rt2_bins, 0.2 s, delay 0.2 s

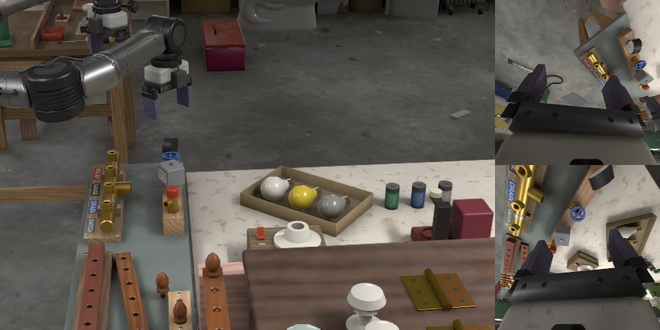R 585 -167 222, 0 0 -100, 71 71 0, 94. L 445 61 283, 0 -2 -100, 67 -74 2, 94. Base. Camera 588 -1935 927, 9 90 -44, 100 -10 0

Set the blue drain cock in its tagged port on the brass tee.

0 128 128 116 128 129 128 106 128 131 128 128 128 128 0 128 128 128
